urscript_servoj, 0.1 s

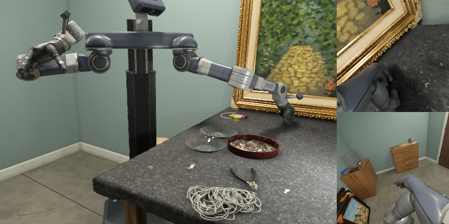R joints 81 88 -54 128 53 -99 124, 452 -351 335, 74 20 -64, 26 -97 0, 96, tips 15 -12 123, 21 106 124, 4 106 125, -13 107 122, -28 104 102. L joints 43 77 100 65 -85 -38 13, 159 779 -2, 7 5 -100, 50 -87 0, 12, tips 17 -27 105, 18 -65 107, 6 -44 72, -10 -40 65, -21 -39 59. Torso joints 478. Camera 1298 -120 392, -95 19 -24, 20 98 0
servoj([1.4068, 1.5380, -0.9340, 2.2345, 0.9325, -1.7217, 2.1693]) # right
rq_move(0) # right
set_thumb([0.015, -0.012, 0.123]) # right
set_index([0.021, 0.106, 0.124]) # right
set_middle([0.004, 0.106, 0.125]) # right
set_ring([-0.013, 0.107, 0.122]) # right
set_little([-0.028, 0.104, 0.102]) # right
servoj([0.7578, 1.3423, 1.7410, 1.1310, -1.4829, -0.6702, 0.2255]) # left
rq_move(222) # left
set_thumb([0.017, -0.027, 0.105]) # left
set_index([0.018, -0.065, 0.107]) # left
set_middle([0.006, -0.044, 0.072]) # left
set_ring([-0.010, -0.040, 0.065]) # left
set_little([-0.021, -0.039, 0.059]) # left
set_torso([0.478])

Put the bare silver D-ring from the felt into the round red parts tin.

servoj([1.4063, 1.5386, -0.9340, 2.2357, 0.9324, -1.7229, 2.1705]) # right
servoj([0.7605, 1.3363, 1.7465, 1.1213, -1.4874, -0.6606, 0.2368]) # left
rq_move(220) # left
set_thumb([0.018, -0.027, 0.106]) # left
set_index([0.018, -0.067, 0.108]) # left
set_middle([0.006, -0.044, 0.074]) # left
set_ring([-0.010, -0.040, 0.066]) # left
set_little([-0.021, -0.039, 0.060]) # left
